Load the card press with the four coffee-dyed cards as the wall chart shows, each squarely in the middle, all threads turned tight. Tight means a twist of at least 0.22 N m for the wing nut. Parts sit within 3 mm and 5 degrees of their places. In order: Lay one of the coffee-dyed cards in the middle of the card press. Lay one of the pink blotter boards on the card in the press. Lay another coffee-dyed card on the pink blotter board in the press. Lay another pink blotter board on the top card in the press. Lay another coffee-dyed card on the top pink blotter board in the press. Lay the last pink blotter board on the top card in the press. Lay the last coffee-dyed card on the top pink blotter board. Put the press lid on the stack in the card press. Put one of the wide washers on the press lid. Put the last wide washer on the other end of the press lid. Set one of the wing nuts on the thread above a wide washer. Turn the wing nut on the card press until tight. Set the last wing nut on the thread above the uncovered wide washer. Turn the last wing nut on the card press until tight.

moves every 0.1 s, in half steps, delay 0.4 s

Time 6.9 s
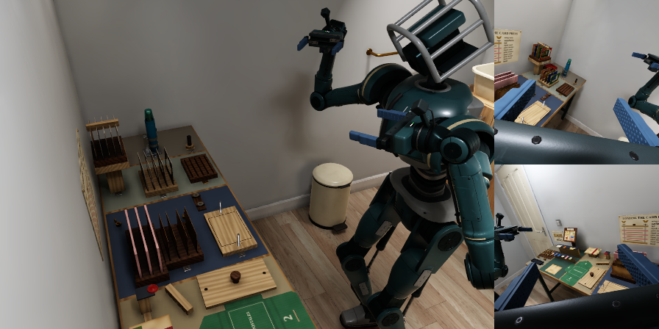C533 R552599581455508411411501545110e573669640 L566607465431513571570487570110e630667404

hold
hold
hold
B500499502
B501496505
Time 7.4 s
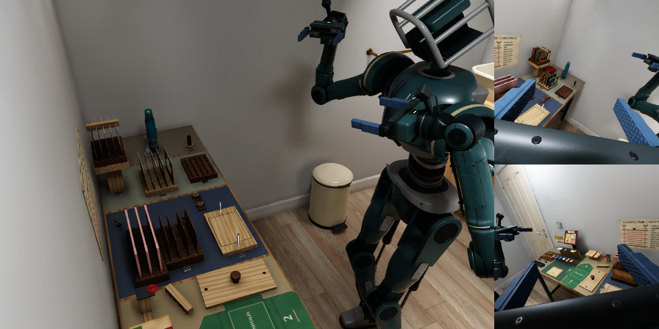C533 R552592581455508411411501545110e574662638 L566600465431513571570486570110e630661405

B502493509
B503490513
B504487518
B505484521
B506481524
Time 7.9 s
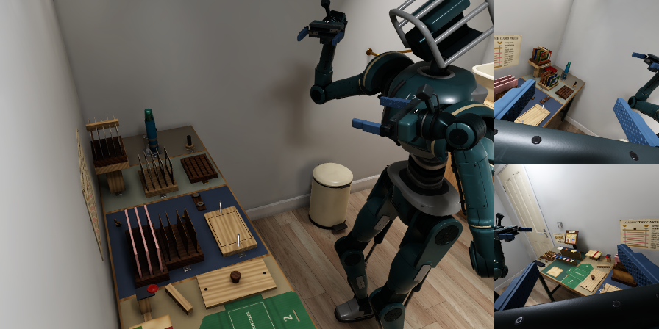C533 R552592581456508411410501544110e573662639 L567600465430513571569486571110e631661405

B506479528
B507476531
B508474535
B509472537
B510470541
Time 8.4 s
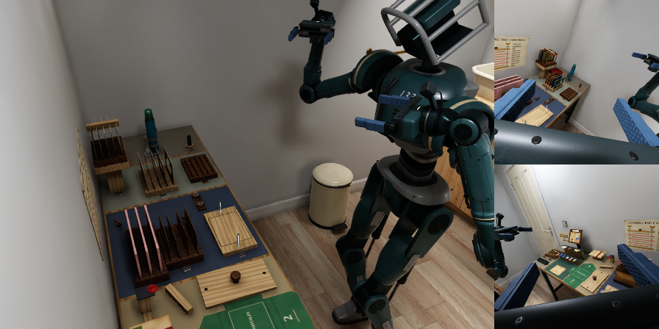C533 R544592582463508408407501537110e562662641 L568600467425513565564487576110e636661412

B511468543
B511467544
B511465546
B511464548
B512462550
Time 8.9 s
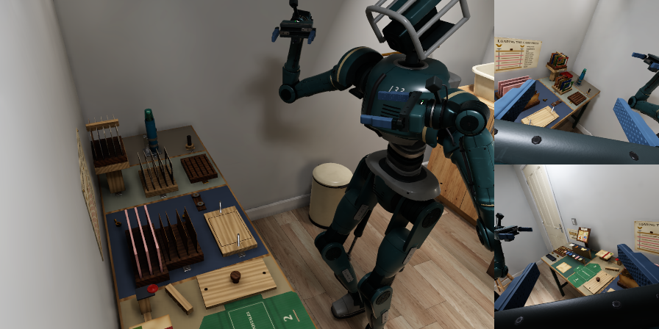C533 R530592582476508403403501524110e540662642 L570600471417513554552487584110e645661426

B513462551
B513462552
B513461552
B513461551
B513461552
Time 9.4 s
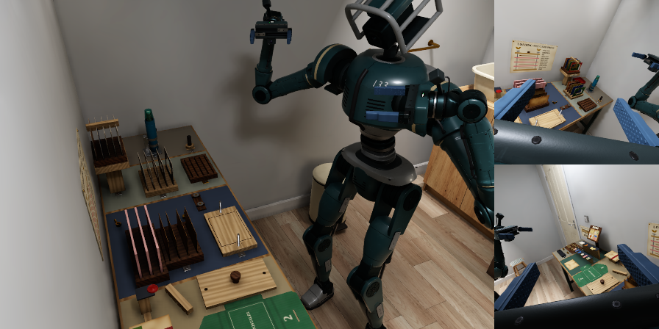C533 R512592579494508400400501506110e512662640 L572600478408513538536487592110e653661446

B512463551
B512463550
B512463548
B512465547
B511466546
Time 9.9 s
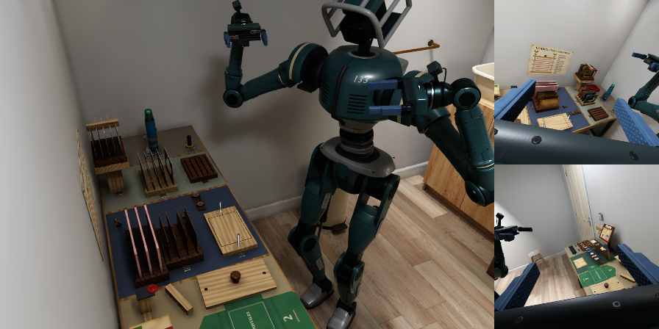C533 R494592572514508401401501486110e482662632 L572600484403513519517487598110e658661469

B510467544
B510469541
B509471538
B508473535
B508476532
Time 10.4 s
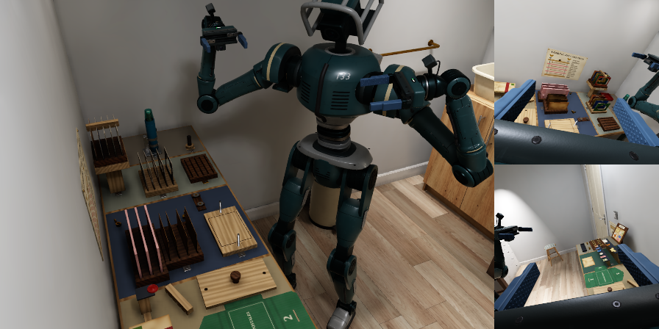C533 R479592562532508405405501468110e455662619 L572600490401513501499487599110e659661491

B507478530
B506481526
B505483523
B504486519
B503489515
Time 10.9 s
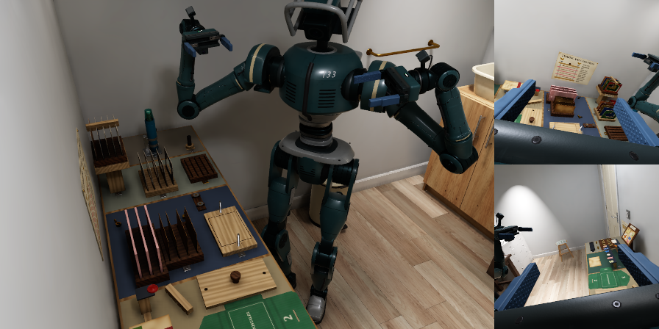C533 R468592554544508411410501456110e437662606 L570600495402513487486487598110e657660509

B502492510
B502495506
hold
hold
hold
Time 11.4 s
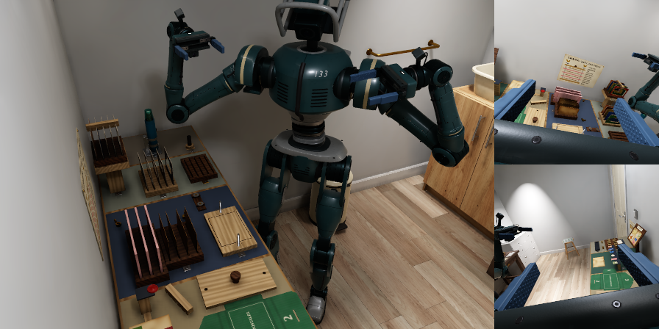C533 R464592548551508414414501449110e427662597 L569600497403513480478487597110e654660518

hold
hold
hold
hold
E499501
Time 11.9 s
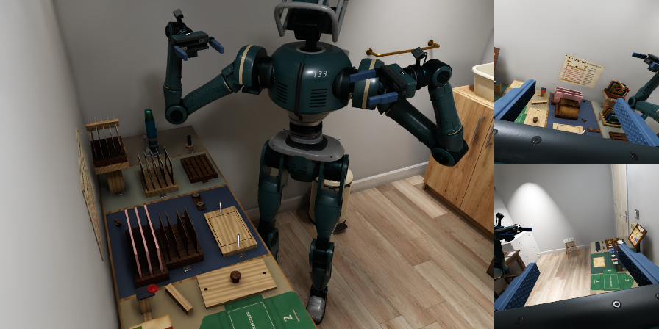C533 R463592547551508415414501449110e426662596 L569600497403513479478487597110e654660519

E484511
E457530
E428550
E413560
E421554
E447536
hold
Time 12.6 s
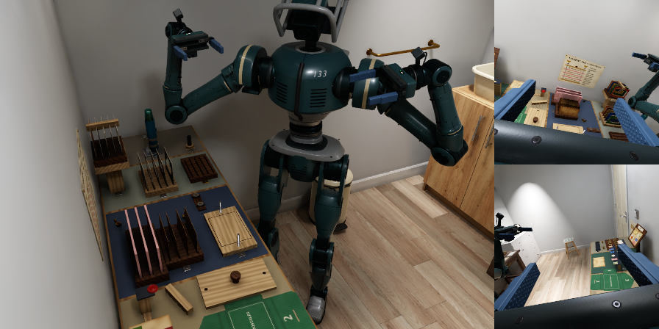C533 R463592547551508415414501449110e426662596 L569600497403513479478487597110e654660519

hold
hold
hold
hold
hold
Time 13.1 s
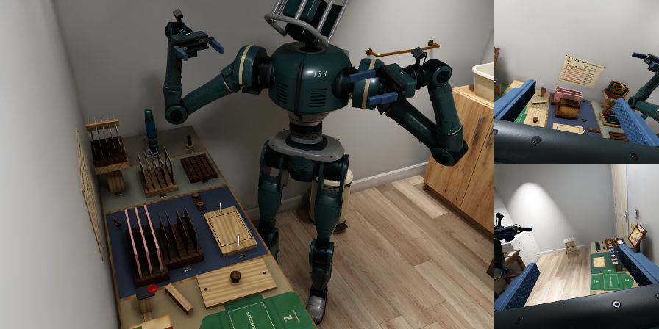C533 R463592547551508415414501449110e426662596 L569600497403513479478487597110e654660519

hold
R503498500500498500500
R511494500500494497500
R521488498500488492500e497498506
R530482498498480487500e497498509
R537476499498474482500e497496509
R544470500501470476500e495494511
R545462502502466469500e495492511
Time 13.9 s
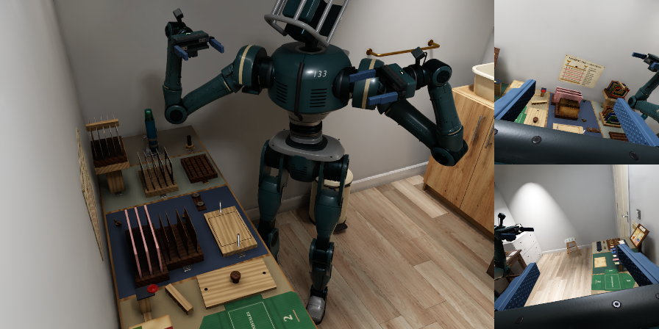C533 R464592547553508416415502447110e426662595 L569600497403513479478487597110e654660519

R541454500503462462500e495492509
R531448496507462452500e495492511
R518444490511464445500e495492514
R502440480518466437500e495490514
R479442464524472432500e495490514
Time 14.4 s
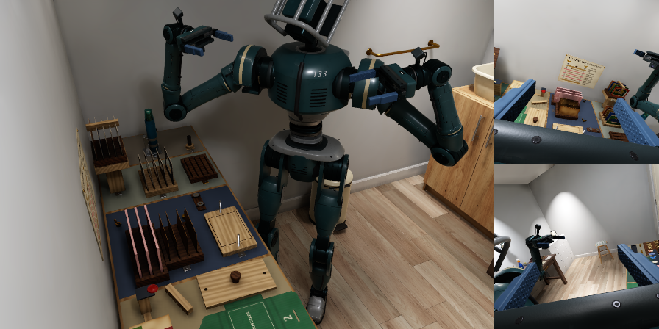C533 R475584547573496432433517428110e425660598 L569600497403513479478487597110e654660519

R459448444529478426500e495490517
R437464424533484421500e495488520
R418484406540492420500e495488520
R404510389548500421500e493490521
R394540382552508422500e495488520
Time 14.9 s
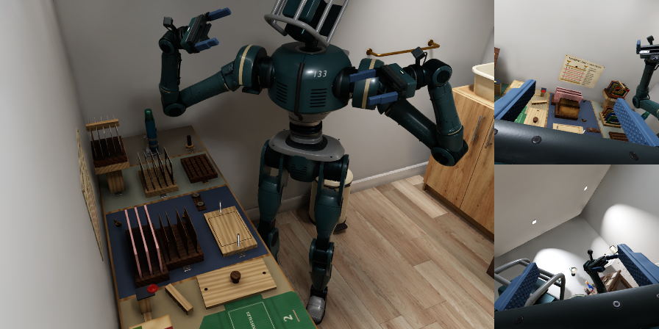C533 R478569543580460454479553418110e423657602 L569600497403513479478487597110e654660519

R390572381553514427500e496488518
R393598389553518432500e496488516
R399620401555520439500e495486517
R407632420552522448500e496486516
R421634441548522455500e498488514
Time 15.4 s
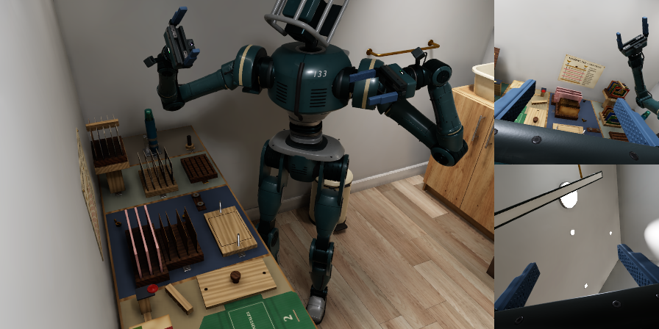C533 R455568516541436436534576446110e421653606 L569600497403513479478487597110e654660519

R434628459544520462500e497490511
R446618473542518468500
R460596487532516475500
R472572495524512484500
R483546498515508490500
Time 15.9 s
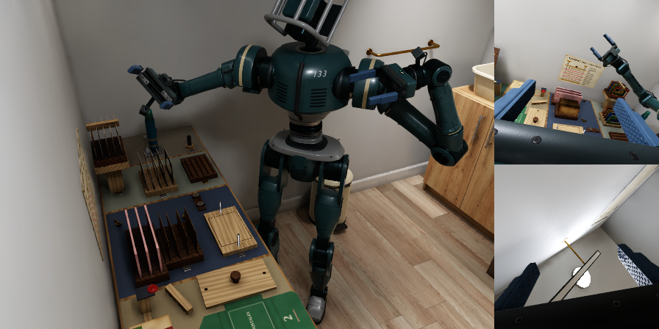C533 R429599492497465406568568472110e420651610 L569600497403513479478487597110e654660519

R492520500507504496500
hold
hold
hold
hold
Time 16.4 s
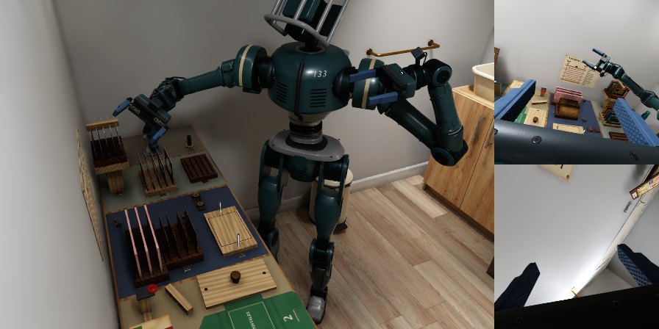C533 R419623487481494402578559481110e420649612 L569600497403513479478487597110e654660519

R507512498506500497460 L491516497500504497500
R513530498511500494460 L481534493498508493500
R520552500520500491460 L467554488496512490500
R526570502525500488460 L457570487495516487500
R527576504529500487460 L450582488495520487500
R524578506531498488460 L446584490495520487500
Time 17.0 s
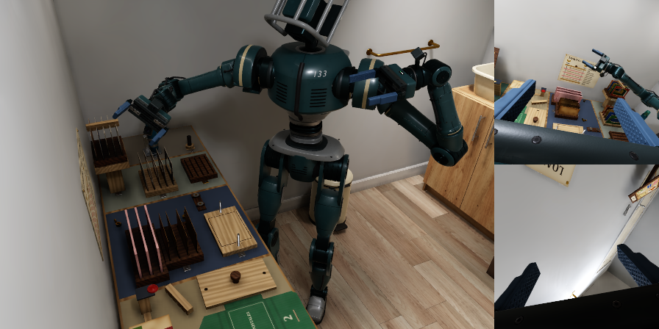C533 R419625487480497402579558482105e420649613 L569601497403514480479487597110e654661519

R521578509531498488460 L445582491494522489500
R522580512532498486466 L443582496494522489500
R522578515534496488500 L442582497493522490500
R522578518532494489500 L439582497493522490500
R519576521531494488500 L441578499493520490500
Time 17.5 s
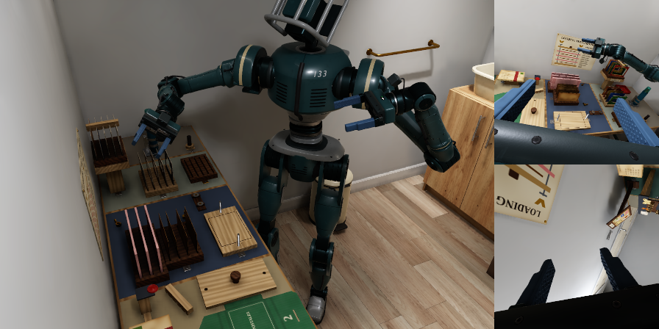C533 R426643488481521404585553495060e420647613 L557621494403524495493492599110e649667520

R519576524531496488500 L443574501493520490500e453526486
R519574526531496488500 L445574503494520492500
R520574528532494486500 L444574504494518492500
R521572531531492485500 L444574504493518490500
R521570533531492485500 L444576507491518489500
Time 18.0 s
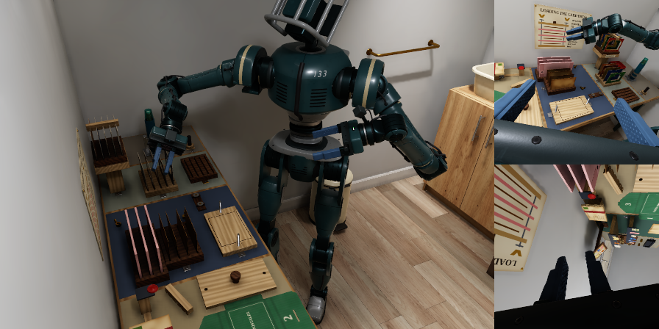C533 R432664492489551414590541513026e419647612 L540643493407533513514499599110e640673516

R519568535531494485500 L444580507491518489500
R519560535528494485500 L445582508491518489500
R519558538528492485500 L448584511490518488500
R518554539528492485500 L452582512491516486500
R514544532522494488500 L462568508493514487500
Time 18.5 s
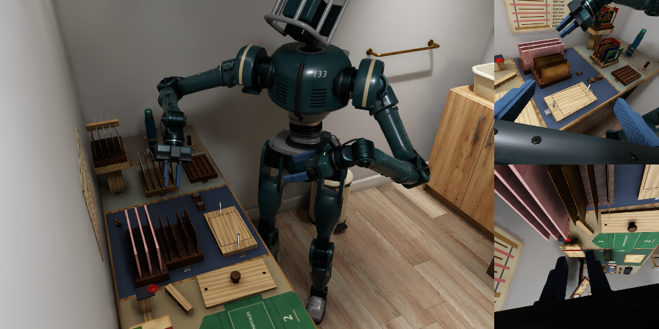C533 R437684501502574433593524528026e420648611 L524664494414543528532503595110e626679513

R510528521514498491500 L476544505494510492500
R506514511507500496500 L489522503496504496500
hold
hold
hold
